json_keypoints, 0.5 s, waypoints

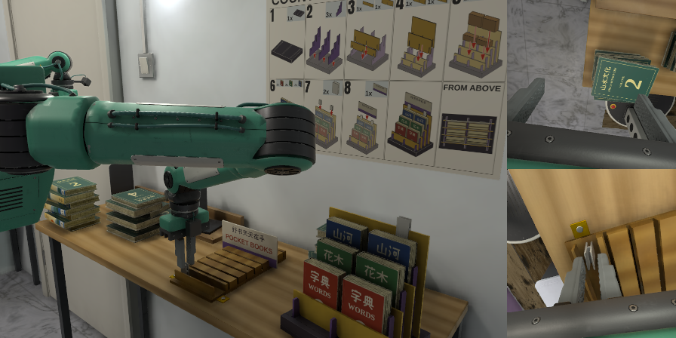R 406 -193 832, -2 1 -100, 100 -6 -2, 16. L 442 491 1096, 1 0 -100, 0 -100 0, 110. Base. Camera -147 -945 1283, 70 67 -24, 69 -73 -1
{"right": {"points": [408.7, -194.0, 951.7, 388.0, -191.6, 832.1, 424.3, -193.8, 831.3]}, "left": {"points": [441.2, 490.7, 1215.8, 442.4, 425.6, 1095.9, 442.3, 555.6, 1095.7]}, "base": [0.0, 0.0, 0.000]}

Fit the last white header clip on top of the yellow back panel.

{"right": {"points": [408.6, -194.0, 951.8, 393.7, -192.0, 832.1, 418.3, -193.4, 831.6]}, "left": {"points": [442.2, 490.6, 1215.8, 442.3, 425.4, 1095.9, 442.2, 555.4, 1095.7]}, "base": [0.2, 0.2, 0.000]}
